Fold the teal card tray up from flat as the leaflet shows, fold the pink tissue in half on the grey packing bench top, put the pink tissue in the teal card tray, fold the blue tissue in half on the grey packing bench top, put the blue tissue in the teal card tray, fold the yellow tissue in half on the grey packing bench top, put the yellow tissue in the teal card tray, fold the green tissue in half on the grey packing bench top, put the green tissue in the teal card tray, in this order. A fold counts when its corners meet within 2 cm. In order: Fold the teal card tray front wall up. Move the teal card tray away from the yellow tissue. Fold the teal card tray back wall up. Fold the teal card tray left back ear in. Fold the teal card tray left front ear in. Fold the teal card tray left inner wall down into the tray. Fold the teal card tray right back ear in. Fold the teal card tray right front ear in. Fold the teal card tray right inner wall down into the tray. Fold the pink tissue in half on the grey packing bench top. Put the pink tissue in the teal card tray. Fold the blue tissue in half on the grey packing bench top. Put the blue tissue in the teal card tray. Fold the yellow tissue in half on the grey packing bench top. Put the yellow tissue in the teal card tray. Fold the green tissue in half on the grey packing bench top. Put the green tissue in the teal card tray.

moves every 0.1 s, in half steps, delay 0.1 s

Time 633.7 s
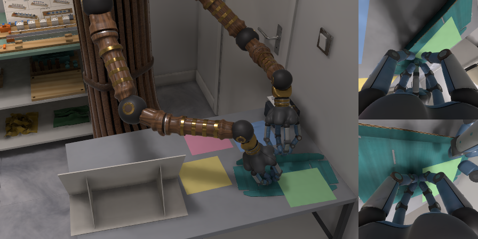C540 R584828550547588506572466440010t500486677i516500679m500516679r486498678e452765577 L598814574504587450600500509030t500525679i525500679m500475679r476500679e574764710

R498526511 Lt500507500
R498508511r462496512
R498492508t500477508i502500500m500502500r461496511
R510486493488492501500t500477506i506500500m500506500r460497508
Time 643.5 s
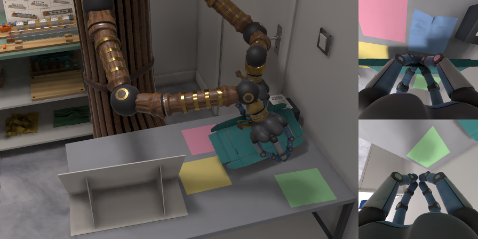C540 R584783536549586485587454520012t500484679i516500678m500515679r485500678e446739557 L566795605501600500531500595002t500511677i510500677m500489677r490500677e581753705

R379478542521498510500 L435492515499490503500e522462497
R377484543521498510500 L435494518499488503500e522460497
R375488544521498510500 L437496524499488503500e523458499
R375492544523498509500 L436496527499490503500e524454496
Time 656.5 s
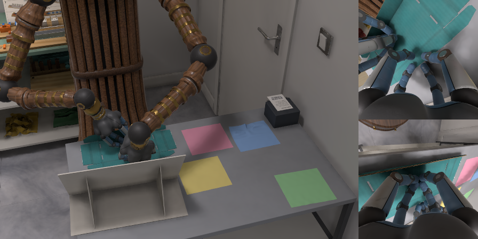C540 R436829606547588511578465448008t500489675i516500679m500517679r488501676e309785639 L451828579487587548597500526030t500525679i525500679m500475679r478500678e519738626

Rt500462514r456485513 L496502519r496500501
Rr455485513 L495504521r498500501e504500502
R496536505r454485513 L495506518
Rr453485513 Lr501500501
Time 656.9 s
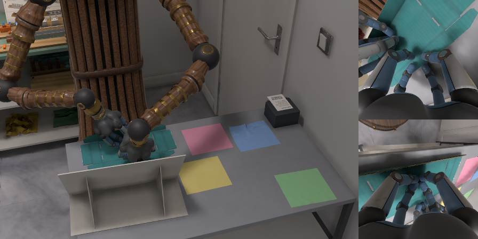C540 R436829606547588511578465448009t500488676i516500679m500517679r488500677e309784639 L451827580487588547597500526030t500525679i525500679m500475679r473500679e522738627

Rr452485513 Lr502500501
Lr503500501
Rr451485513 L496508512r504501501
Rr450484513 L498502511
L498498511r505501500
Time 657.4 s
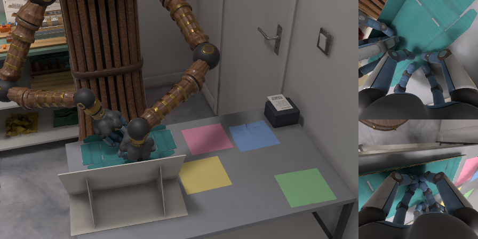C540 R436829606547588511578465448009t500488676i516500679m500517679r488500677e309784639 L451827580487588546597500526030t500525679i525500679m500475679r473499680e522737627

Rr449484513 L497492509
L496488512r507501497
Rr448484513 L497486514r510501496
R496536505 L496486515r513501494
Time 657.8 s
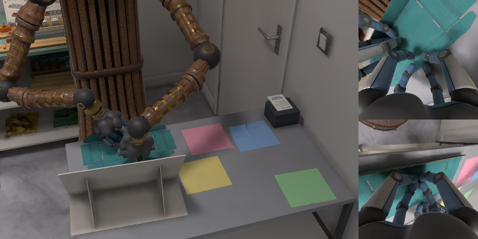C540 R436829606547588511578465448009t500488676i516500679m500517679r488500677e309784639 L451825581487587547597500526030t500525679i525500679m500475679r468500683e523737627

Rr447484512 L495486518r516502493
L495488518r519501491
R496536505t500463513r447484512 L495488521r523501490
L496490515r526502488
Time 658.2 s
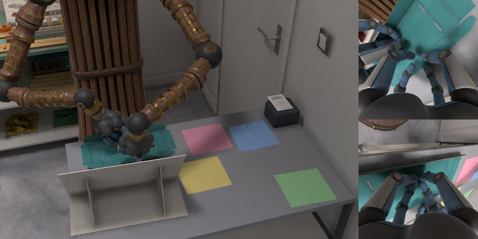C540 R436829606547588511578465448010t500487676i516500679m500517679r487499677e309784639 L450822583487588546597500526030t500525679i525500679m500475679r462500684e525736628

Rr448485512 L499494496r528501487
R495536503 L504504478r520501491
Rt500465513r449486512 L509520467r495499503
Rr449487512 L509534474r489499506e473502485
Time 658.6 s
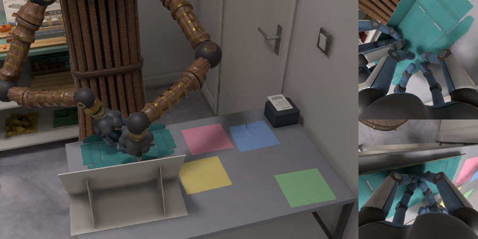C540 R436829606547588511578465448011t500486677i516500679m500517679r486498677e309784639 L450821582487587548597500526030t500525679i525500679m500475679r488501672e523736627

Rt500466513r450486512 L504532488r489499505e480506492
Rr450487512 L500522500
R497536502t500466512 L495512511r497500501
R497536502r451488512 L496504515
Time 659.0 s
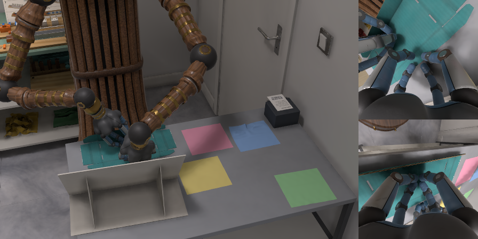C540 R436828606547588512578465448011t500486678i516500679m500517679r485498678e309784639 L451828578487586549597500526030t500524679i525500679m500475679r477500678e519738625

Rt500467511 L497500517r497500502
Rr451489512 L499498516
Lr497500502
Rr451490512 L497500509
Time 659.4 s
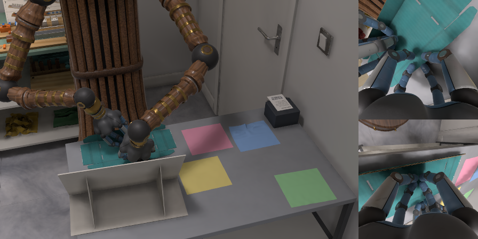C540 R436828606547588512578465448011t500486678i516500679m500517679r485498678e310784639 L451827580487587547597500526030t500525679i525500679m500475679r475500679e521738627

Rt500468511 L497492509r500501501
Rr451491512 L496484512
L496482512r504501499
Rt500469511r452492512 L496484512
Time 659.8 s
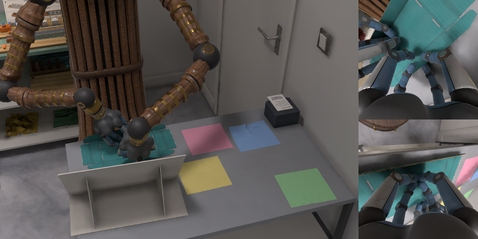C540 R436828606547588512578466448011t500486678i516500679m500517679r485498678e310784639 L451826581487587547597500526030t500525679i525500679m500475679r470500681e522738627

Rt500469510 L497486514r510501496
Rr452493512 L497488517r513501495
L495490521r516501494e506496501
Rr452494512 L494492523r519502492e506496501
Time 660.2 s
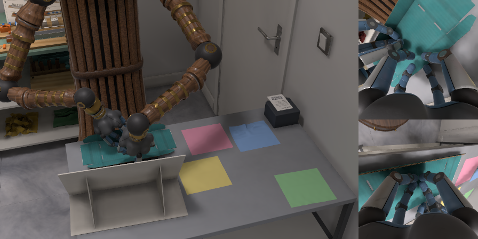C540 R436828606547588512578466448012t500485677i516500679m500517679r485498677e310784639 L450823583487587547597500526030t500525679i525500679m500475679r464499683e524737628

Rt500471511 L492496527r523502490
Rr452495512 L492500530r527502489
L491502533r532502487
Rr453496513 L489504534r536501485
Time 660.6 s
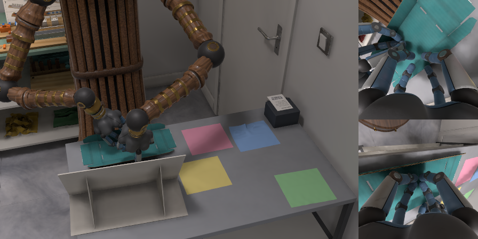C540 R436828606546588512578466448012t500485677i516500679m500517679r485498677e309784639 L450821585487588546597500526030t500525679i525500679m500475679r458500684e527736629

Rt500472511 L490506531r539500483
Rr453497512 L493506522r541499481
Rt500473511 L505502504r541499480
Rr454498513 L520500476r526499485
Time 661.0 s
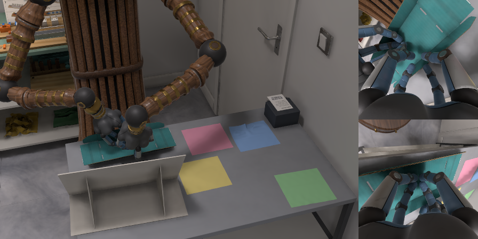C540 R436828607546588513578467448013t500485677i516500679m500517679r485498678e310784639 L449820588488589545597500526030t500525679i525500679m500475679r477501677e528736630

Rt500473511 L532506454r499499501
Rr454498513 L534522457r481499512e479496483
Rt500473510 L530534477r478500513e488502494
Rt500474510r454499512 L522532497r484500508
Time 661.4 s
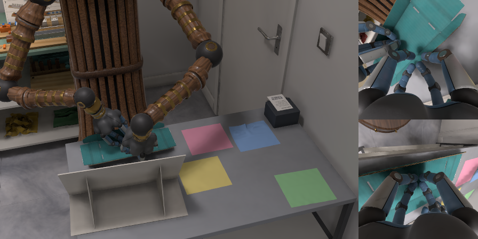C540 R436828607546588513578467448011t500485677i516500679m500516679r485498678e310784639 L454822581487587548597500526030t500524679i525500678m500475679r491500671e525736627

L513522513
R499536496r454500512 L508510522
L502502528m501499501
Rr454500512 L500496524
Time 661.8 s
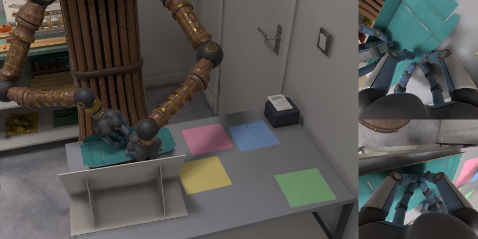C540 R436828607546588513578467448011t500485677i516500679m500516679r485498678e310784639 L458826582487587548597500526029t500524678i525500678m500476678r476500678e526738629

Rt500475510r455501512 L496490519
L495484518
L495484518503500501500
Rr455502513 L495486518507500503500r501500500
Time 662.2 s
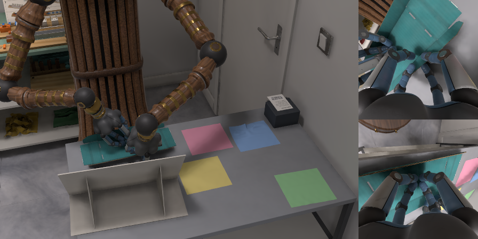C540 R436828607546588513578467448011t500486677i516500679m500516679r485499677e310784639 L457824587487587548597500526030t500524678i525500678m500475679r474500679e530738632

L495490521511500502500
L496494522514500503500r503500499
L493498522515500504500e492502496
Rt500476510r456503512 L495502521515500504500e489506495
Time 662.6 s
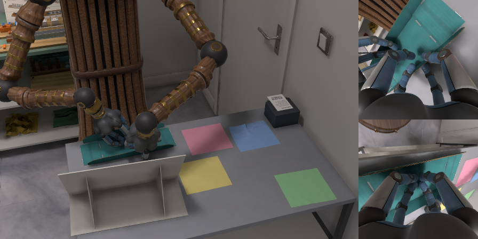C540 R436828607546588513578467448011t500486677i516500679m500516679r485499678e310784639 L456822591486583553597500526030t500524678i525500678m500475679r473499680e530738632

L495506521515500504500r504501499
L495508521512500504500
Rr456503513 L496510519508502502500
Rr456504513 L497508517r505502498
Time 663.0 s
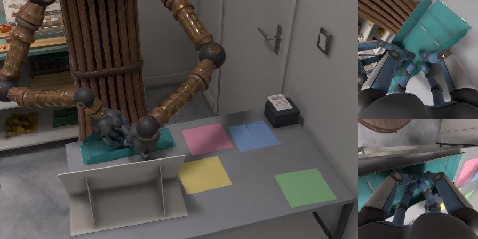C540 R436828607546588513578467448011t500486677i516500679m500516679r485499677e310785639 L455822595483578561596500526030t500524678i525500678m500475679r473499680e528740632

Rr457504513 L496508512
L498506508r503501499
Lr502501500
Lr501501501
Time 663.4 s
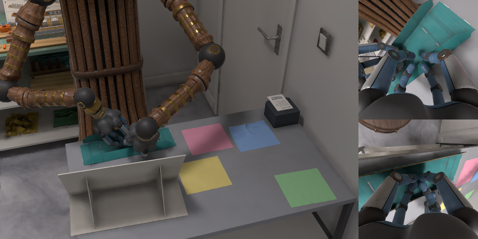C540 R436828607546588513578467448011t500486677i516500679m500516679r485499677e310785639 L455823597484577562597500526030t500524678i525500678m500475679r477500677e528741632

Rr457505513 Lr500501501
Lr499501501
Lr498500502
Rt500476510 L501502502500500500500
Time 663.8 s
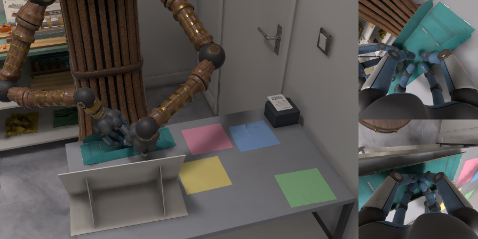C540 R436828607546588513578467448011t500486677i516500679m500516679r485499678e310785639 L455823597484577562597500526030t500524678i525500678m500475679r478500678e528741632

Rr458505512 L503496493497500499500r497500502
Rr458506512 L506490484493500497500r496500502
L511484473488500496500
L514476474483500497500r495500502
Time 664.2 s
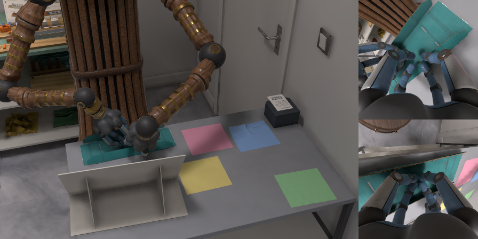C540 R436828607546588513578467448011t500486677i516500679m500516679r485499677e310785639 L455821595484579560597500526030t500524678i525500678m500475679r478500678e529740632

L515466483482500495500e529468504
L513466494485500496500r500500499e531468506
L509478499491500497500r501500499
hold
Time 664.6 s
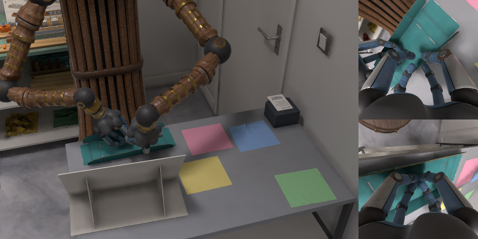C540 R436828607546588513578467448010t500486677i516500679m500516679r485500677e310785639 L458815591487586549597500526030t500524678i525500678m500475679r474500680e534734633

Rr459506512 Lr501500500
Rt500475510
hold
Rr460504512
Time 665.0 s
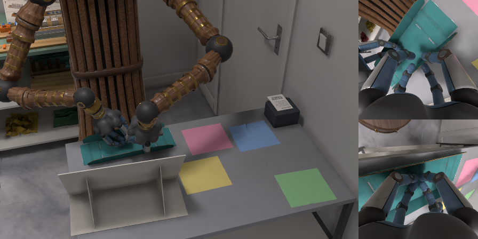C540 R436829607546588513578467448010t500486677i516500679m500516679r484502678e310785639 L458814591487587548597500525030t500524678i525500678m500475679r475500679e535733633

Rr461503512 L499502498
Rr461502512
Rr462502512 L501502497
Rr462501512
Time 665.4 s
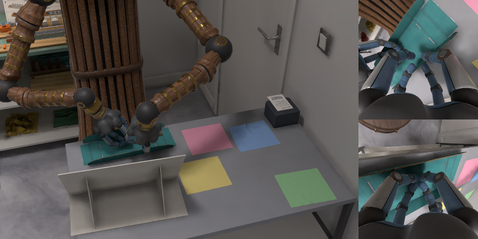C540 R436829607546588513578467448010t500486677i516500679m500516679r484502678e310785639 L458815590487587548597500525030t500524678i525500678m500475679r475500679e535733633

hold
Rr463500512
L501508497500496500500
L501518494500492500500
Rr464499512 L504526495500492500500
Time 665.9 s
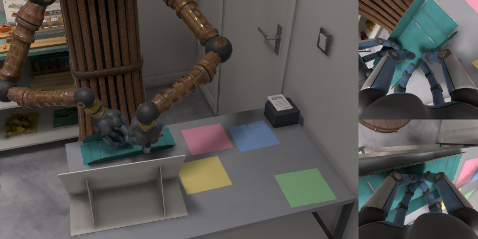C540 R436828607546588513578467448011t500486677i516500679m500516679r484502678e310785639 L458816590486587548596500527030t500524678i525500678m500475679r475500679e535734633

L503528498
Rt500475510r464498512 L502526506
L501522512
Rr465498512 L498512518504500502500
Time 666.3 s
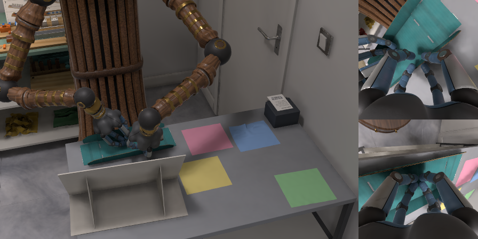C540 R436828607546588513578467448011t500486677i516500679m500516679r484502678e310785639 L459822590485587548595500530030t500524678i525500678m500475679r475500679e534737634

Rr465497512 L498500526513500505500
Rt500475510 L496498527516500506500r500500499
L496500527515500504500r501500499e494504499
Rr465497512 L495504525514502503500e492506498
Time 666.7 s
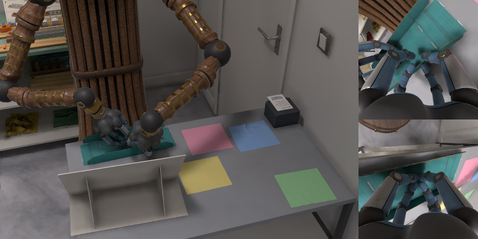C540 R436828607546588513578467448011t500486677i516500679m500516679r484501678e310785639 L458822594483583554595500530030t500524678i525500678m500475679r474499680e534740635

L499508523515502504500e487512499
Rr465496511 L496510519r505502498
Rr464496511 L495512518506500501500
L495516518
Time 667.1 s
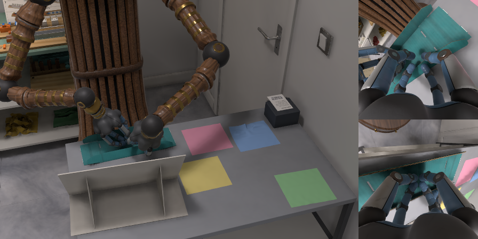C540 R436828607546588512578467448012t500485678i516500679m500516679r484501679e310784639 L458822599481577560596500530030t500524678i525500678m500475679r476500677e532741635

Rt500476510 L496516515
R499534496 L495514513r498501503
Rr464495511 L496512512r496501505
Rt500477509 L499502506500500500500r494501506
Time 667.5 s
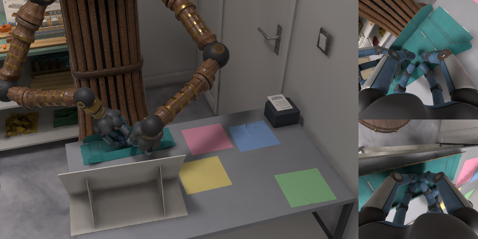C540 R436828607546588513578467448011t500485678i516500679m500516679r484501679e309784639 L457824599481577561595500530030t500524679i525500678m500475679r481500674e532742636

L502490499496500498500r491501507
Rr463495511 L504480488491500497500r490502506
L508474473486500497500r490502505
Rr463494511 L508468473485500496500r492501503
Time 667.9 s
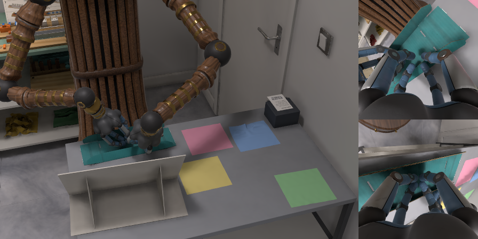C540 R436828607546588512578466448011t500485678i516500679m500516679r484501679e309784639 L458821597482581556595500530030t500524678i525500678m500475679r476501680e534740636

L506464484484500494500e520468498
L503472493488500496500r499500500
Lr503499498
Rt500478509r463493511 Lr505499497
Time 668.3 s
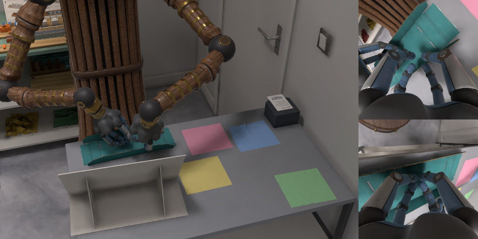C540 R436828607546588512578466448011t500485678i516500679m500516679r484501679e309784639 L459815594485587548595500530030t500524679i525500678m500475679r470501682e538734636

hold
Rr462493511
L500500500
L515494494491498497500t500496500i496500500m500505499r506500499
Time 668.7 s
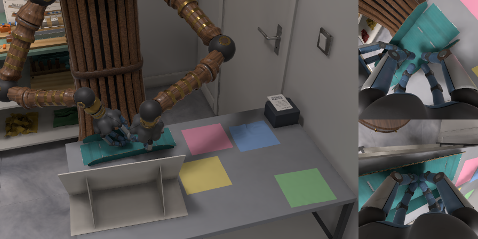C540 R436828607546588512578467448011t500485678i516500679m500516679r484501679e309784639 L459815594485586548595500530030t500524679i525500678m500475679r475500679e538734636

L549482486474494491500m500505500
Rr462492511 L577482481461492486500t500498500i498500500m500502500r502500500
L589502478457490483500t500495497i492500496m500509496r508500496e570470556
Rt500479508 L580530479457490483500t500499500i499500500m500502500r501500500e560484559
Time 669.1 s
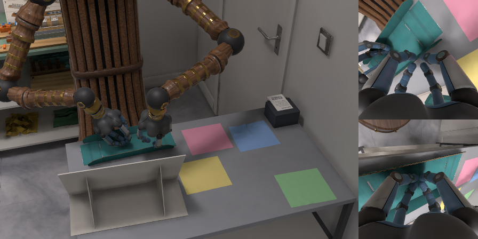C540 R436828607546588513578466448012t500485678i516500679m500516679r484501679e309784639 L469812590489594532594500533023t500521679i521500679m500479679r479500679e547730642

L564556483457490483500t500497498i494500497m500506497r506500497e545508559
Rr461492511 L542562491465490488500t500492496i487500493m500513493r513500493e528520548
Rr461492511 L519548499483492492500t500486492i480500488m500520487r520500488e509524528
L508528512495478496500t500490495i486500492m500515491r515500491e502526520
